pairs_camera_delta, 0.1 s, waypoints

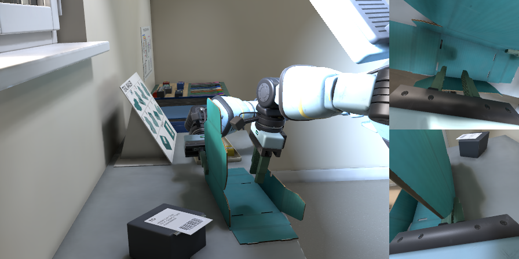R 39 111 1288, 14 67 -72, -99 7 -13, 2. L 152 107 1126, -16 92 36, -14 -39 91, 36. Base. Camera 1282, -4 -97 -23

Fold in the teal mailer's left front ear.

R: position x=+0 y=+2 z=+1 rotation rx=+0.2 ry=-0.4 rz=-0.1 grip=-2 | L: position x=+51 y=+4 z=-27 rotation rx=+0.8 ry=-0.1 rz=-0.3 grip=-36 | base forward=+0 left=+0 turn_left=+0.0
